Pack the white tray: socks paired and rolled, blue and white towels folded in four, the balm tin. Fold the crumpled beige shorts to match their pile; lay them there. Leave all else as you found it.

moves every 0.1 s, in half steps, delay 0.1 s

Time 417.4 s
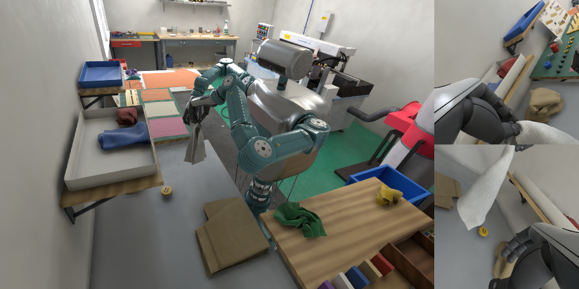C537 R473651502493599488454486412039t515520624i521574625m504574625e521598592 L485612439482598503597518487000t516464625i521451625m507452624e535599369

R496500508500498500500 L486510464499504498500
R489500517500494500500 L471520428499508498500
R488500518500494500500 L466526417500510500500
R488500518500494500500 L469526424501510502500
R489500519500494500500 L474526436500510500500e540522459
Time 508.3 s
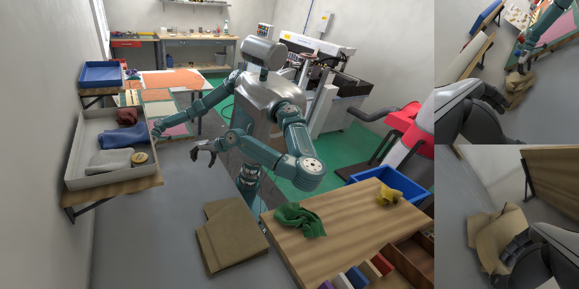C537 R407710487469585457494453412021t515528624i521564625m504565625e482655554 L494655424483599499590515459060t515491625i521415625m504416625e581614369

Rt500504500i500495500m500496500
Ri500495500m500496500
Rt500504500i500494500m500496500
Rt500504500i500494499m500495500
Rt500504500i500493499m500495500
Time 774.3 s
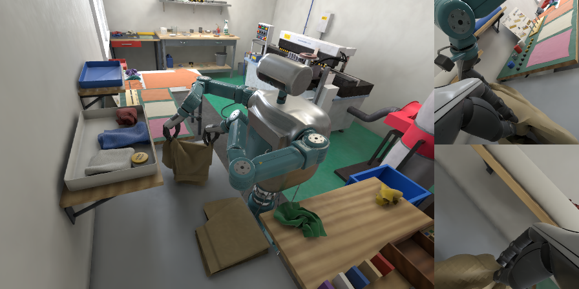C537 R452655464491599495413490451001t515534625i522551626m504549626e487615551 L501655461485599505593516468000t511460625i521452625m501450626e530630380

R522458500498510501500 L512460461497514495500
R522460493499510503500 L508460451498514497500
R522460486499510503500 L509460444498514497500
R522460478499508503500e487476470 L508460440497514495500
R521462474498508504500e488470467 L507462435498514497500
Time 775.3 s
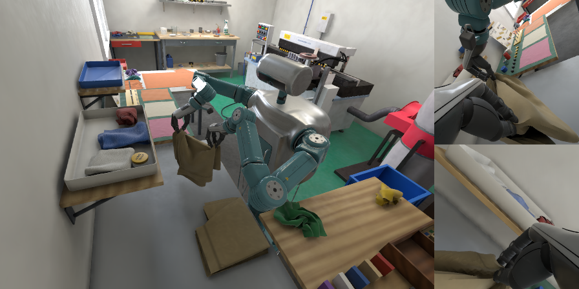C537 R464636454484599494407483468001t514534625i522551626m504549626e482604537 L506636429494600504582507443000t511460625i521452625m501449626e548622350

R509494489
R502498499
R498500501500500500500 L498500501
R498500501
hold
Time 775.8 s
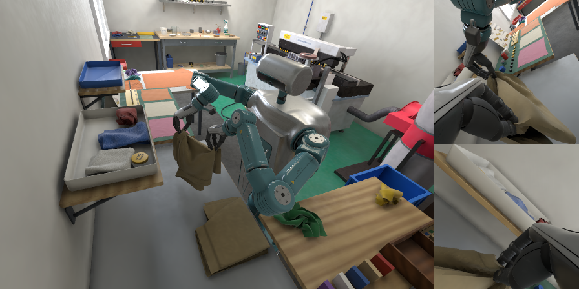C537 R466636453484598494406483470001t514534625i522551626m504549626e482603534 L506636426495600504581507441000t511460625i521452625m501449626e550622348

hold
hold
hold
hold
hold
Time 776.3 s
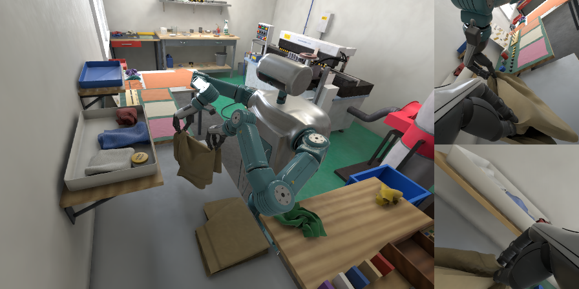C537 R466636453484599495406483469001t514534625i522551626m504549626e482603534 L506636426495600504581507441000t511460625i521452625m501449626e550622348

hold
hold
hold
hold
hold
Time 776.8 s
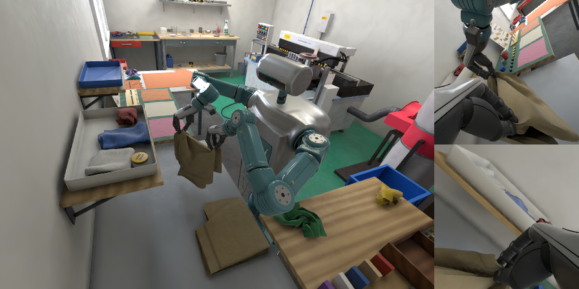C537 R466636453484599495406483469001t514534625i522551626m504549626e482603534 L506636426495600504581507441000t511460625i521452625m501449626e550622348

hold
hold
hold
hold
hold
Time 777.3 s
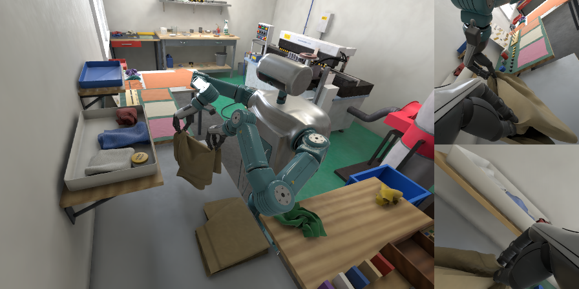C537 R466636453484599495406483469001t514534625i522551626m504549626e482603534 L506636426495600504581507441000t511460625i521452625m501449626e550622348

hold
hold
hold
hold
hold
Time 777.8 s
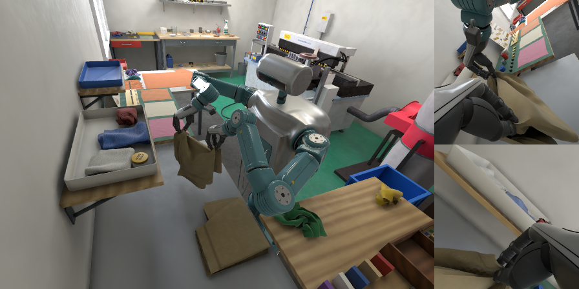C537 R466636453484599495406483469001t514534625i522551626m504549626e482603534 L506636426495600504581507441000t511460625i521452625m501449626e550622348

hold
hold
hold
hold
hold
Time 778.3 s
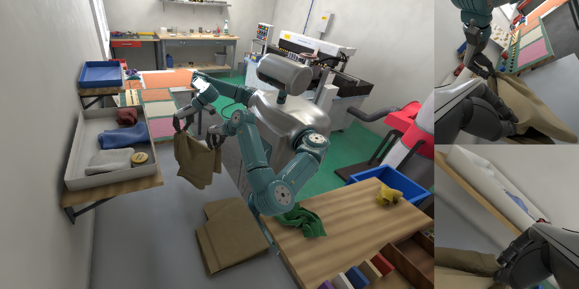C537 R466636453484599495406483469001t514534625i522551626m504549626e482603534 L506636426495600504581507441000t511460625i521452625m501449626e550622348

hold
hold
hold
hold
hold
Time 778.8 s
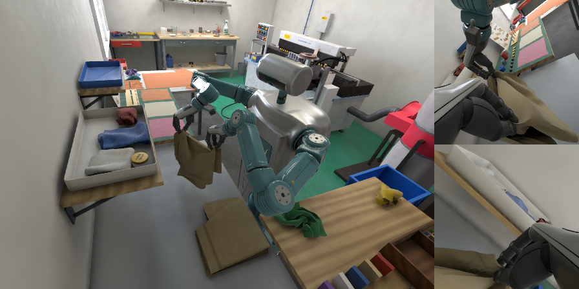C537 R466636453484599495406483469001t514534625i522551626m504549626e482603534 L506636426495600504581507441000t511460625i521452625m501449626e550622348

hold
hold
hold
hold
hold
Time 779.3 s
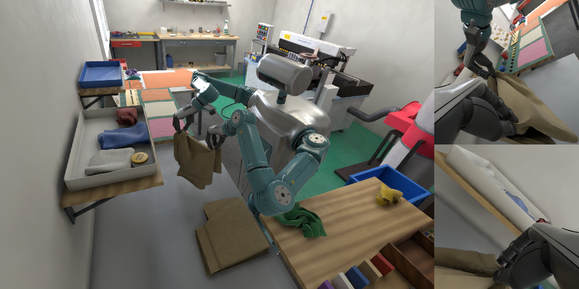C537 R466636453484599495406483469001t514534625i522551626m504549626e482603534 L506636426495600504581507441000t511460625i521452625m501449626e550622348

hold
hold
hold
hold
B498500506
B494500520
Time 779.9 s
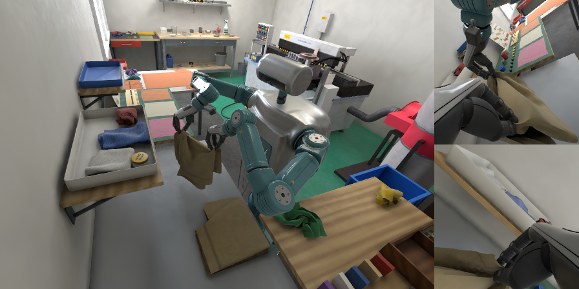C537 R466636453484599494406483469001t514534625i522551626m504549626e481603534 L506636426495600504581507442000t511460625i521452625m501449626e551622348

B489500537
B485500551
B483499560
B482499562
B483499558
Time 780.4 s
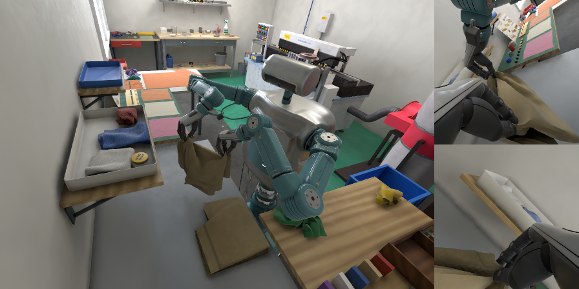C537 R477636434485599492413483453001t515534625i522551626m504549626e478603515 L522636415494600503590507457000t511460625i521452625m501449626e582622346

B486499549
B490500535
B495500518
L500500500
hold
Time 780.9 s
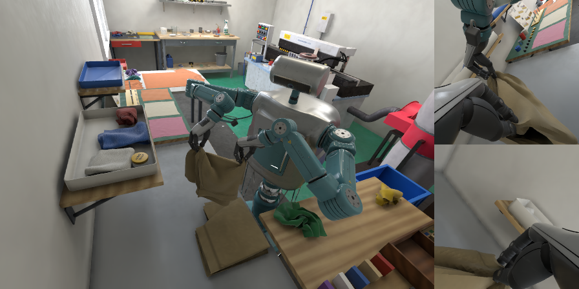C537 R488636421486598490421483442001t515534625i522551626m504549626e477603503 L535636408493600502595507470000t511460625i521452625m501449626e600622348

hold
hold
hold
L500500500
hold
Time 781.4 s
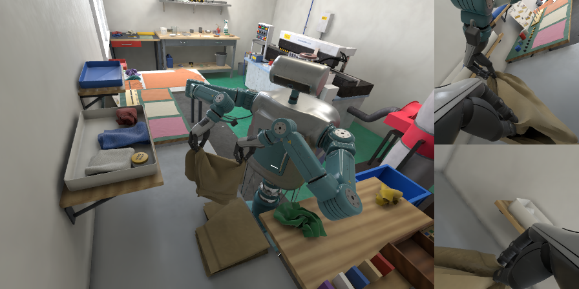C537 R487636421486599490420483442001t515534625i522551626m504549626e477603504 L534636408494600502595507469000t511460625i521452625m501449626e600622348

R500500500
hold
hold
hold
hold
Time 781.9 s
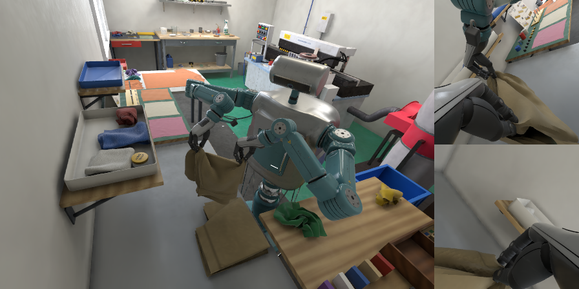C537 R487636421486599490420483442001t515534625i522551626m504549626e477603503 L534636408494600502595507469000t511460625i521452625m501449626e600622348

hold
hold
hold
hold
hold
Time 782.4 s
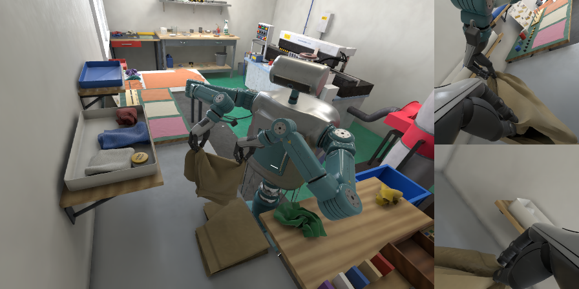C537 R487636421486599490420483442001t515534625i522551626m504549626e477603503 L534636408494600502595507469000t511460625i521452625m501449626e600622348

hold
hold
hold
hold
hold
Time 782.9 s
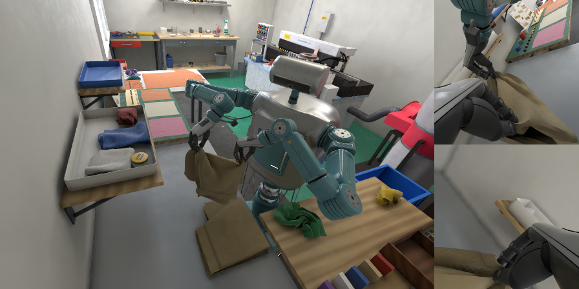C537 R487636421486599490420483442001t515534625i522551626m504549626e477603503 L534636408494600502595507469000t511460625i521452625m501449626e600622348

hold
hold
hold
hold
hold
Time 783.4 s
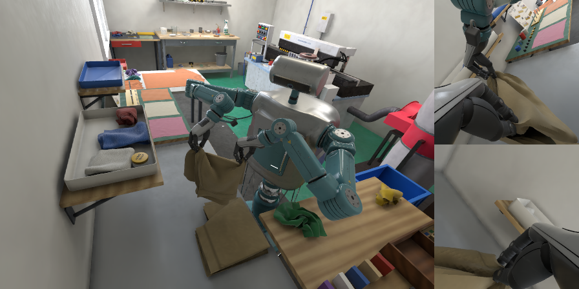C537 R487636421486599490420483442001t515534625i522551626m504549626e477603503 L534636408494600502595507469000t511460625i521452625m501449626e600622348

hold
hold
hold
R499496491500508500500 L492498474497508502500
R501496483498516501500 L486496447496516505500
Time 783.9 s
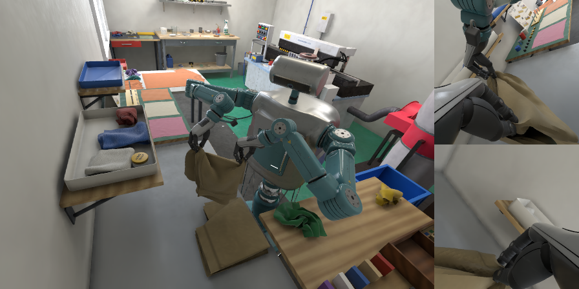C537 R487636421486599490420483443001t515534625i522551626m504549626e477603502 L534636408493600502595507468000t511460625i521452625m501449626e601623347

R501496476499518503500 L482496433494518506500
R501496476499518503500 L481496436494518506500
R499494477499520503500e510484457 L481496438494518506500
R499496477498520501500e515478457 L481498438496518508500
R500498474500518500500e516478458 L481498438496518508500
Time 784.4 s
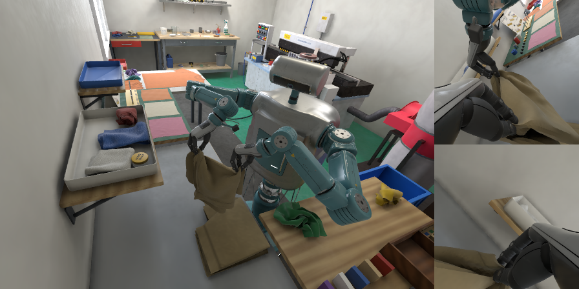C537 R487635415483598492411481457001t515534625i522551626m504549626e480600491 L529635391488599499587510452000t511460625i521452625m501449626e608625345

R500498474501518502500e515480461 L479498439493518507500
R498498475499518503500e516480463 L479498442493518507500
R497496473499518503500e518480462 L477498443494518506500
R498498472499518503500e520484461 L477500443494518506500
R498500472499518503500e521484462 L477500443493518507500
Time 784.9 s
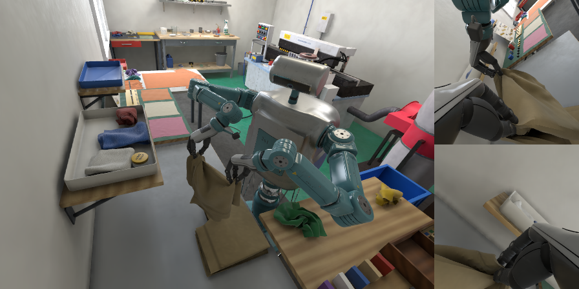C537 R487634407481598495406480473001t514534625i522551626m504549626e485595480 L523634375481598497577513438000t511460625i521452625m501449626e608626345

R498500472499518503500e523482463 L478500445494516509500
R497500471498518501500e526486459 L476500446493512512500
R496500469498518501500 L476502446493510512500
R496500469501516502500 L476500446493510512500
R497504471501516502500 L476504449495508511500
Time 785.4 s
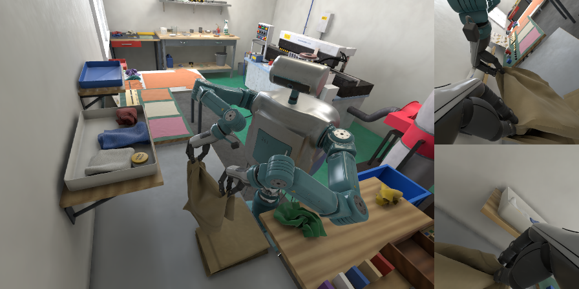C537 R486634399479598497403478489001t514534625i522550625m504549626e491593469 L516635361472596496566516427000t511460624i521452625m501449626e605626346

R496504469501518502500 L473502448493508512500
R495504467499518503500 L473504448493510512500
R494504466499516503500 L473504448493510512500
R494506466499516503500 L473504448493508512500
R495506463501516502500 L471502449493508512500
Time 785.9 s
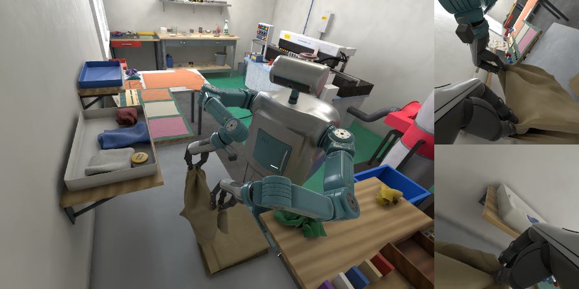C537 R485635390477597501403477505000t514534625i522550625m504549626e500595457 L509636347462592495557519420000t511460624i521452625m501448627e598625349

R495506463501516502500 L471504452493508512500
R494506466499516503500t505535484 L473504456493508512500
R496504479 L484504472
hold
R498500501500500500500 L501498497498500501500
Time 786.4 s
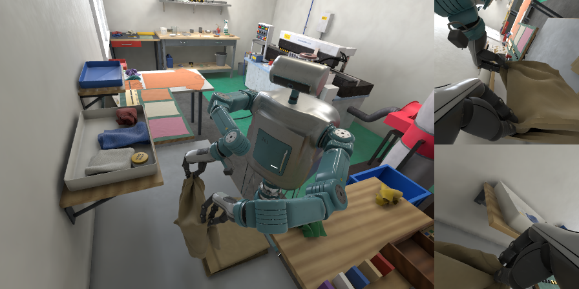C537 R484637382476597504404476517000t514534625i522550625m504550626e509598449 L502637337454589494550520416000t511459624i521452625m501448627e591620352

hold
hold
R499502503
hold
hold
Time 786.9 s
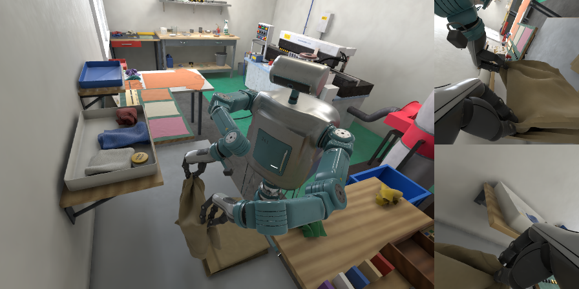C537 R484637382476597504404476517000t514534625i522550625m504550626e509598449 L502637337454588494549520415000t511459624i521452625m501448627e591620352

hold
hold
hold
hold
hold
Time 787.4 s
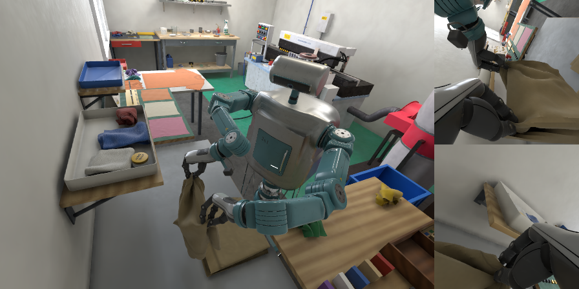C537 R484637382476597504404476517000t514534625i522550625m504550626e509598449 L502637337454588494549520415000t511459624i521452625m501448627e591620352

hold
hold
hold
hold
hold
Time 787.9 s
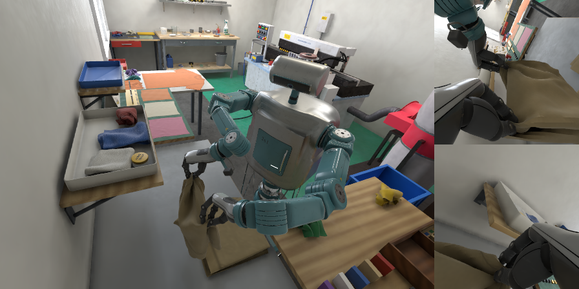C537 R484637382476597504404476517000t514534625i522550625m504550626e509598449 L502637337454588494549520415000t511460624i521452625m501448627e591620352

hold
hold
hold
hold
hold
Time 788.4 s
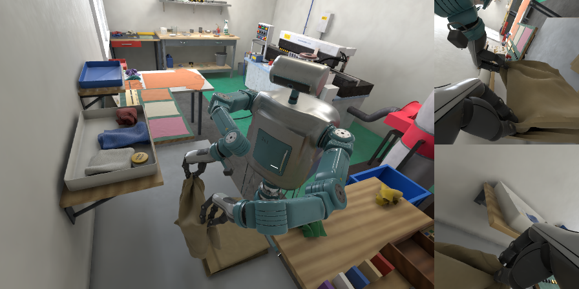C537 R484637382476597504404476517000t514534625i522550625m504550626e509598449 L502637337454588494549520415000t511460624i521452625m501448627e591620352

hold
hold
hold
R499516503 L500514500
R499532503501500497500 L500530500501500497500
R499540503 L503540501499500496500
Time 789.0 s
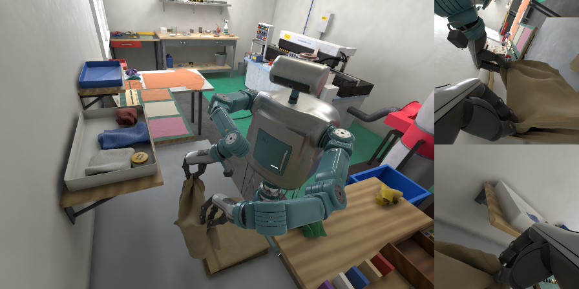C537 R484640382476597504404476517000t514534625i522550625m504550626e508599449 L502640337454589494549520415000t511460624i521452625m501448627e591622352

R502540503501500497500 L506538501499500496500
R510538508501500497500e492512503 L512536504
R518538509499500496500 L519536507499500496500
R528538513 L530538509501500494500
R537540516499498496500 L538536513501500494500
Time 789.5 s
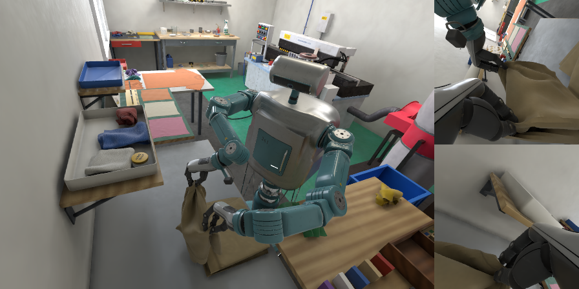C537 R488650384479598503404479517000t514534625i522550625m504550626e506604449 L506650339458590495549518415000t511460624i521452625m501448627e595629351

R541538518 L542534516502500496500e551532483
R542536520502500496500 L543534517502500496500
R539534520501500494500 L543534517503500493500
R538534518 L539534515503500493500
R535532517499500496500 L536532515501502494500
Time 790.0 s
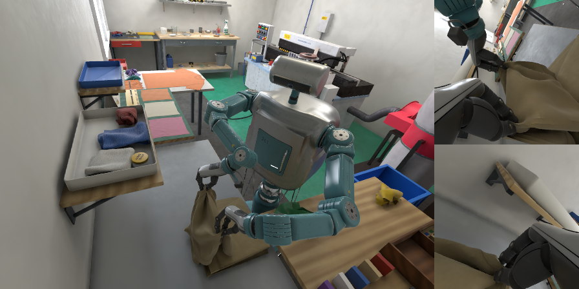C537 R498660388482598503403481517000t514534625i522550625m504550626e505609450 L517660343461592496549517415000t511460624i521452625m501448627e607637348

R537532516 L539532515501502494500
R537532516501500494500 L540532517501500494500
R540532517501500494500e504516495 L540532517501500494500
R540532517e503514498 L542532516500502493500
R537532516501500497500e503516498 L539530515501502494500
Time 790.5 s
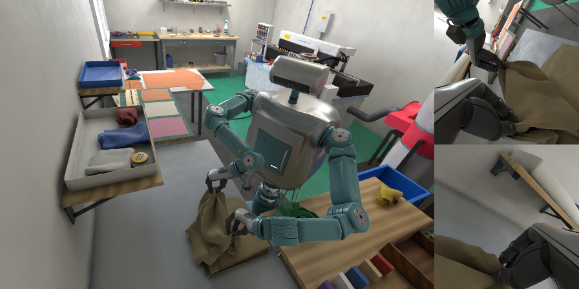C537 R508668392485599502403484517000t514534625i522550625m504549626e505614449 L527668347466594497549515414000t510460624i521452625m501448627e617642347

R522520512 L524520511502500496500
R509508506501500497500
hold
R498500501
hold
hold
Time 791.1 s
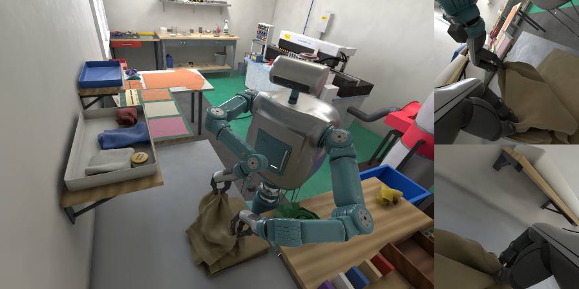C537 R512671394486599502402486517000t514534625i522550625m504549626e505615449 L530671348467594498549515414000t510460624i521452625m501448627e620643347

hold
R518514505501500497500 L522514505499500496500
R540528510499500496500e510514493 L543528510501498490500
R551534512498500494500e513516491 L553534511501498490500
R550532510498500494500 L550532510501498490500
R545532511500500493500 L548532511501498490500
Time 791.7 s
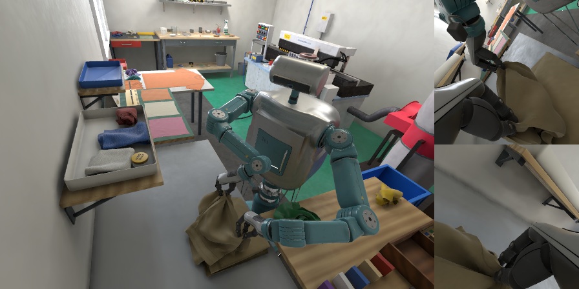C537 R520676396489599501402489517000t514534625i522550625m504549626e508619447 L538676350472596498550512414000t510460624i521452625m501448627e628645348

R544532512500500493500 L545532511501498490500
R544532512500500493500 L544530512501498490500
R541530511 L542530513502498489500
R539530512501498494500 L541530511501500490500
R538530511 L538530511500500493500
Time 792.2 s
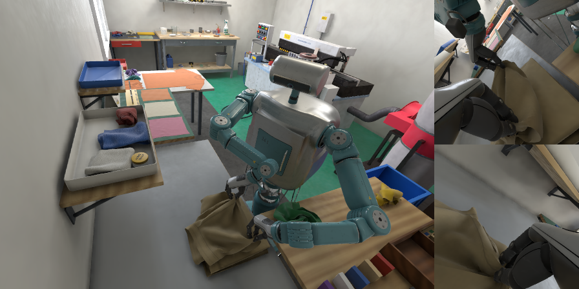C537 R531684398494600501402494518000t514534625i522550625m504549626e512626445 L550684353480598498552509415000t510460624i521452625m501448627e637646348

R537530512499500496500e514516493 L538528511501498494500
R537528512 L538528511503498493500
R537528512499500496500 L537528512503500493500
R534528511 L535528513500500493500e528492503
R532526512 L532526512500500493500
